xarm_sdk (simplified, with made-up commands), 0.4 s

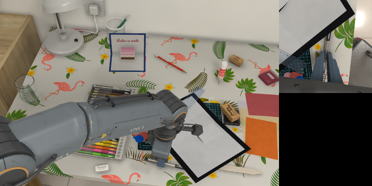R 617 -55 767, 0 0 -100, -87 -49 0, 9. Camera 244 -326 1649, 45 45 -77, 70 -71 0
arm.set_servo_cartesian([617.1, -55.1, 766.6, 179.9, -0.1, -60.6])
arm.set_gripper_position(57)

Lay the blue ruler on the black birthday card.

arm.set_servo_cartesian([605.2, -52.5, 766.5, 179.9, -0.1, -60.6])
arm.set_gripper_position(38)
